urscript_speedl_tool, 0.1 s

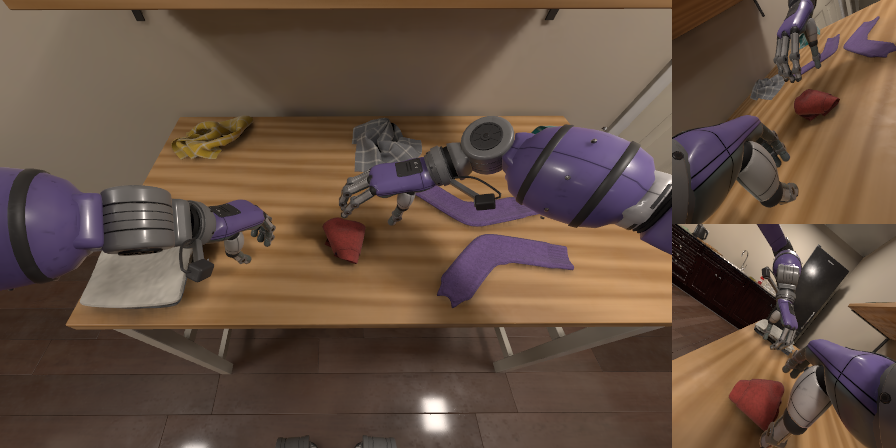R 65 419 320, -34 94 0, -94 -34 -1, 84, tips 15 -3 125, 22 96 126, 4 96 126, -13 96 121. L -150 447 263, 0 100 1, -57 1 -82, 32, tips 15 -23 124, 21 -70 125, 4 -70 125, -13 -70 121. Base. Head 0 54. Camera 1310, 0 81 58, 100 0 0

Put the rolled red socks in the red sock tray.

speedl(in_tool([0.013, 0.052, 0.053, 0.26, 0.04, -0.10]), a=5) # right
rq_move(13) # right
set_thumb([0.000, 0.000, 0.000]) # right
set_index([0.000, 0.000, 0.000]) # right
set_middle([0.000, 0.000, 0.000]) # right
set_ring([0.000, 0.000, 0.000]) # right
speedl(in_tool([0.000, 0.000, 0.000, 0.00, 0.00, 0.00]), a=5) # left
rq_move(171) # left
set_thumb([0.000, 0.000, 0.000]) # left
set_index([0.000, 0.000, 0.000]) # left
set_middle([0.000, 0.000, 0.000]) # left
set_ring([0.000, 0.000, 0.000]) # left
set_base([0.000, 0.000, 0.00])
set_head([0.00, 0.00])
